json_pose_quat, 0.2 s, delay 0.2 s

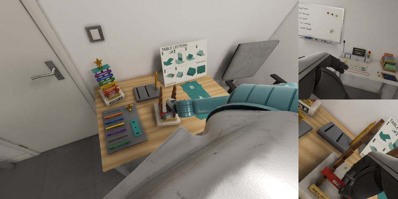R 291 -390 899, 1 -2 -100, 83 -55 2, 4, tips 15 37 125, 21 56 125, 5 56 125. L 381 484 1344, 75 14 -64, 15 -99 -4, 96, tips 15 12 123, 21 -106 124, 4 -106 125. Base. Head -42 51. Camera 90 -51 1479, 47 -42 -77, -67 -75 0
{"right": {"position": [0.291, -0.390, 0.899], "rotation": [0.011, 0.881, 0.473, -0.002], "gripper": 0.004, "thumb": [0.015, 0.037, 0.125], "index": [0.021, 0.056, 0.125], "middle": [0.005, 0.056, 0.125]}, "left": {"position": [0.381, 0.484, 1.344], "rotation": [0.051, -0.905, -0.061, -0.419], "gripper": 0.096, "thumb": [0.015, 0.012, 0.123], "index": [0.021, -0.106, 0.124], "middle": [0.004, -0.106, 0.125]}, "base": [0.000, 0.000, 0.000], "head": [-0.729, 0.887]}

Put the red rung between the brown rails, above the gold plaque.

{"right": {"position": [0.291, -0.390, 0.890], "rotation": [0.007, 0.881, 0.473, -0.003], "gripper": 0.000, "thumb": [0.015, 0.046, 0.122], "index": [0.020, 0.050, 0.123], "middle": [0.004, 0.052, 0.124]}}
